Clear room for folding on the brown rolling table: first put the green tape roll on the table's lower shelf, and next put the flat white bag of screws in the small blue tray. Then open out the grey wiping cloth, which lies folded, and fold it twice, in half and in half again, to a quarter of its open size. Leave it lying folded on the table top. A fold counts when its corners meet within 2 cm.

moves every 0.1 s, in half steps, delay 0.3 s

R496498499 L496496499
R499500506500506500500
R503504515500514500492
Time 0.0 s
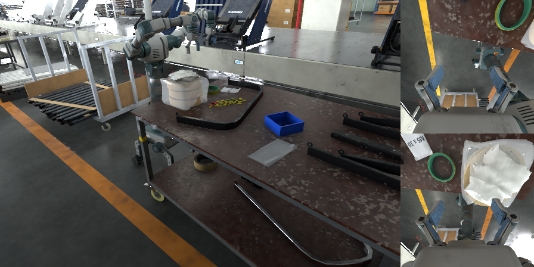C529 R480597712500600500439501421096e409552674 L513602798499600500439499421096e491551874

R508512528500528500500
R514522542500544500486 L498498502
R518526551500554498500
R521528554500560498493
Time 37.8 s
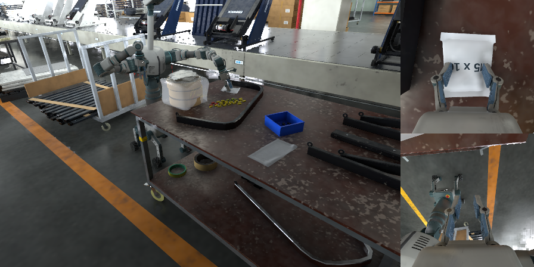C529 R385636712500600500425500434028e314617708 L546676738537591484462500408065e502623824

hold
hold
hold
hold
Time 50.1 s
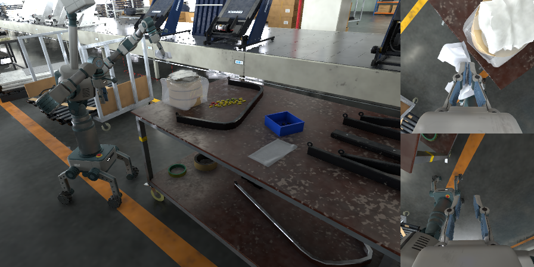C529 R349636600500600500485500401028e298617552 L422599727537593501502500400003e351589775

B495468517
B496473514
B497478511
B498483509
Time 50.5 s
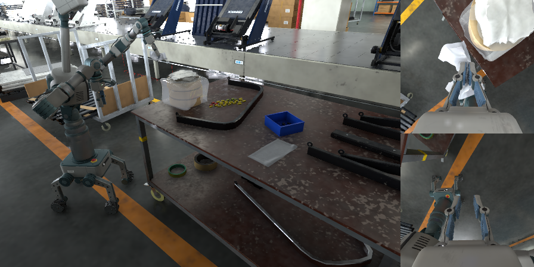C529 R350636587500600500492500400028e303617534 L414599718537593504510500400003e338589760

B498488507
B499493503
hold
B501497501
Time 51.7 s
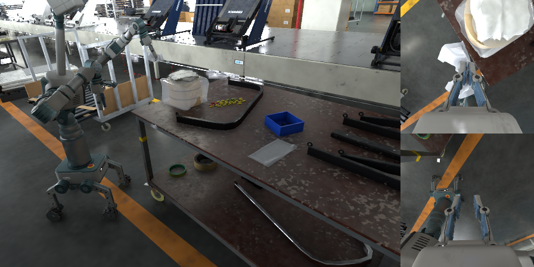C529 R356635575500600500498500400028e312617518 L412599710537593506515500401003e335588746

B516462513
B518459514
B519455515
B521452516
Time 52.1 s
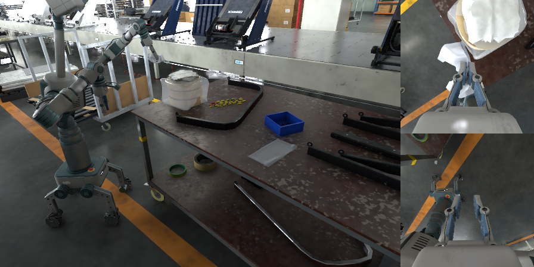C529 R363635566500600500500500400028e319617509 L415599702537593507518500402003e337588737

B522449516
B523446517
B524444519
B525442519
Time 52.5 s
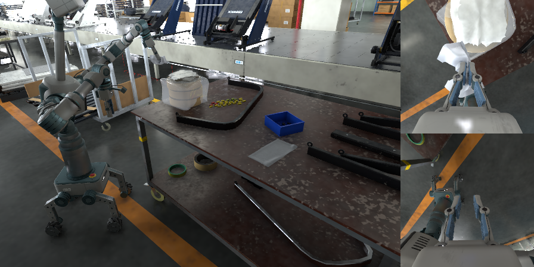C529 R375635551500600500505500400028e334617493 L421599690536593508522500403003e341589722

B526440520
B527438521
B528436521
B528434521
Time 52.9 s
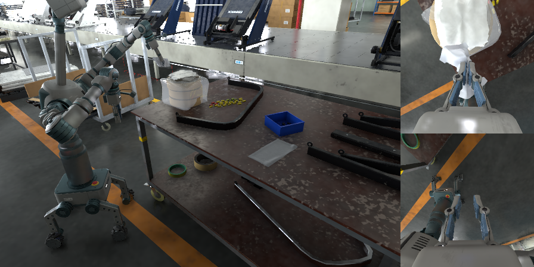C529 R391636534500600500510500401028e353617473 L429599675536593510528500404003e348589702

B528433522
B529432522
B530432522
B530431523
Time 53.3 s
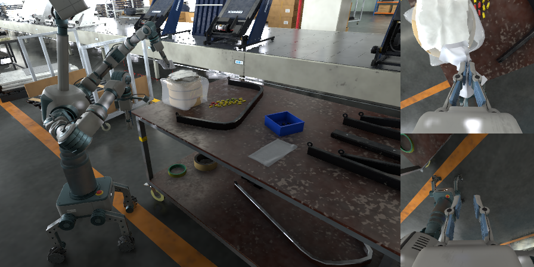C529 R410636515500600500517500401028e376617452 L439599658535593513534500406003e356589680

B530431523
B530431523
B530431523
B530431523
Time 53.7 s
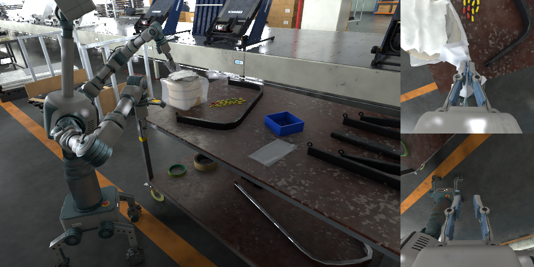C529 R432636496500600500523500403028e402617431 L451599640534593515540500408003e367589657

B529432522
B529433522
B528435521
B528436521
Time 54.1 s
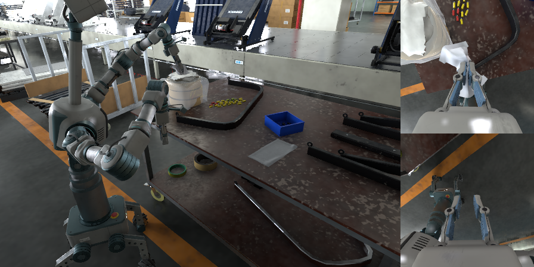C529 R455636478500600500530500405028e430617412 L464599624533593517546500411003e379589635

B527438521
B526440520
B525442519
B524444518
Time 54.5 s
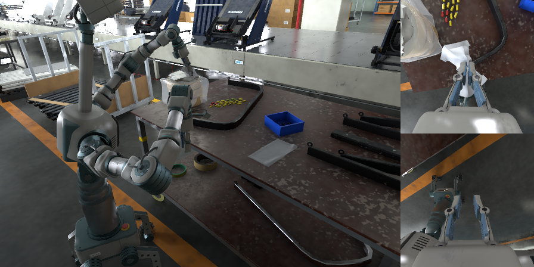C529 R478636463500600500536500407028e458617395 L478599609532593520552500415003e392589615

B523446517
B522449517
B521452516
B519455515
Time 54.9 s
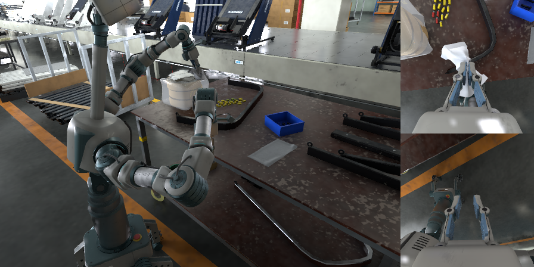C529 R500636451500600500542500409028e483617382 L491599597531593522557500418003e405589597

B517458514
B516462512
B515466511
B513469510
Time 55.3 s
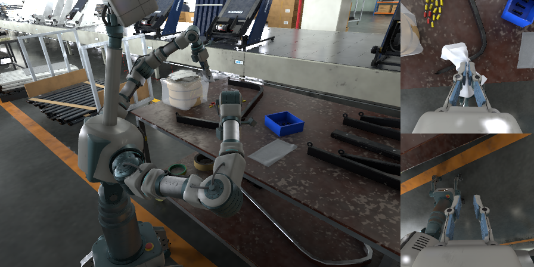C529 R519636442500600500546500411028e505617372 L503599587529593523561500421003e416589583

B511472509
B510476508
B509481507
B507485505
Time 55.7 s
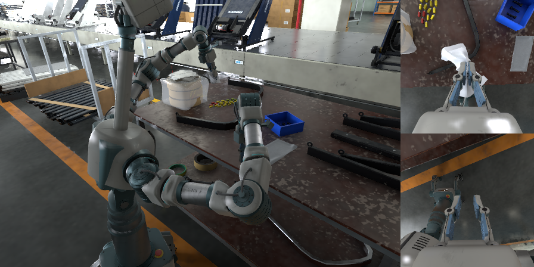C529 R534636435500600500550500413028e525617365 L512599580528593524564500423003e427589572

B504488504
B503492502
hold
hold
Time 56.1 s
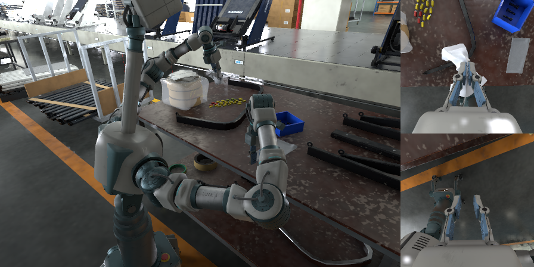C529 R541636432500600500551500414028e532617362 L517599576528593525566500424003e431589568

hold
hold
hold
hold
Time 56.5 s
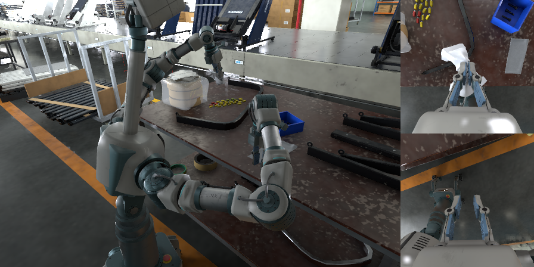C529 R542636432500600500551500414028e533617362 L517599576528593525566500425003e431589567

hold
hold
hold
hold
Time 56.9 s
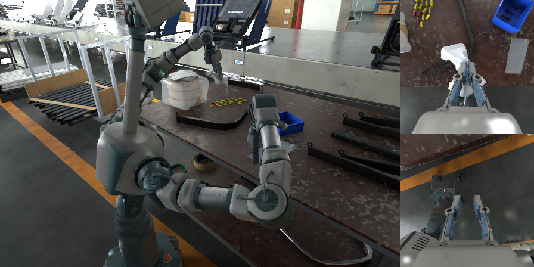C529 R542636432500600500551500414028e533617361 L517599576528593525566500425003e432589567

hold
hold
hold
hold
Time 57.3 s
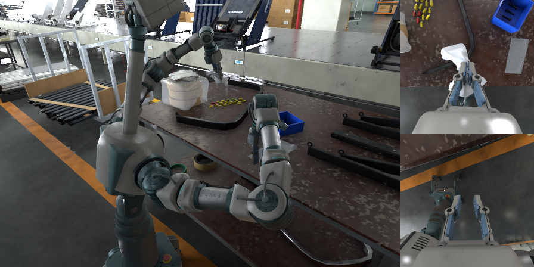C529 R542636432500600500551500414028e533617361 L517599576528593525566500425003e432589567

hold
B501498501
B503492503
B507482507
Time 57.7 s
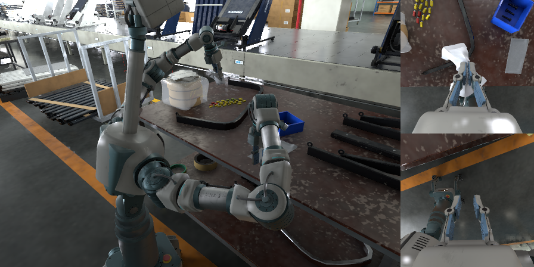C529 R542636432500600500551500414028e533617361 L517599576528593525566500425003e432589567

B512470511
B516460515
B519452518
B522447520
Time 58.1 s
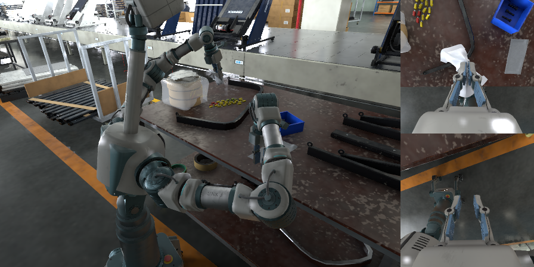C529 R545635432500600499553499415028e540617359 L518599576528593524567499426003e436588563

B524443522
B525441523
B526440524
B526440524
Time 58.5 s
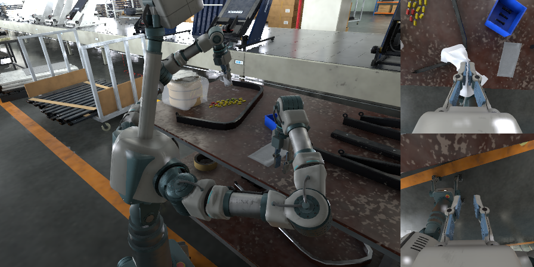C529 R563636425500600500557500417028e558618353 L529599567527593526570500429003e445588552

B524443522
B522447520
B519453518
B516461515
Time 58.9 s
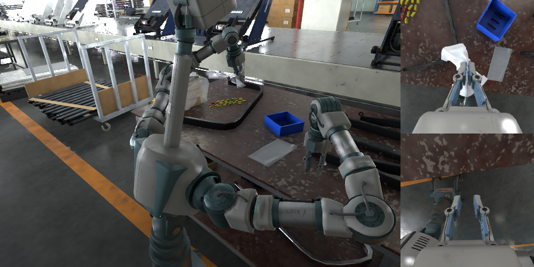C529 R587636419500600500562500422028e587617348 L543599559525593528575500434003e460589539

B512470511
B508480508
B504490504
hold
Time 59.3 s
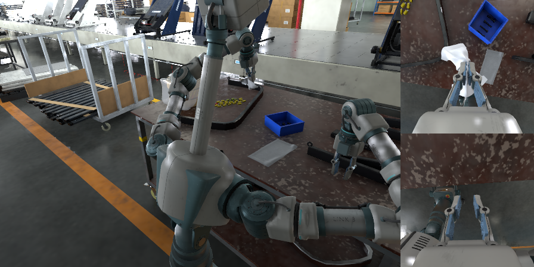C529 R607636415499600500567501425028e611617345 L556599552523593530579501438003e472589528

hold
hold
hold
hold
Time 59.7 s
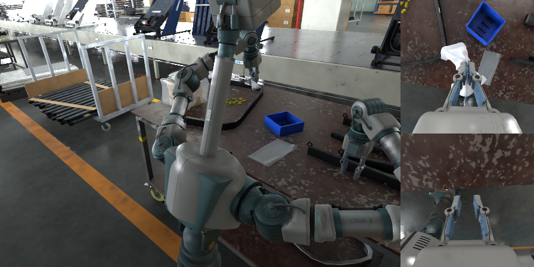C529 R612636415500600500568500426028e617617345 L558599551522593530580500439003e475589526

hold
hold
hold
hold
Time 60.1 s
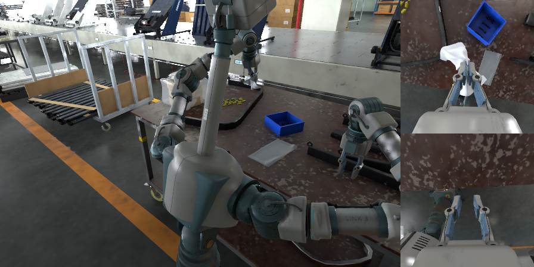C529 R611636415500600500568500426028e617617344 L558599551522593530580500439003e476589525

hold
hold
hold
hold
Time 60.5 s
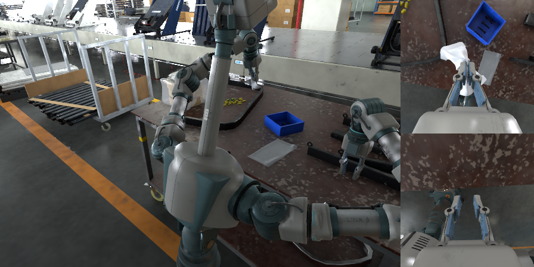C529 R612636415500600500568500426028e617617344 L558599551522593530580500439003e476589525

hold
hold
hold
hold
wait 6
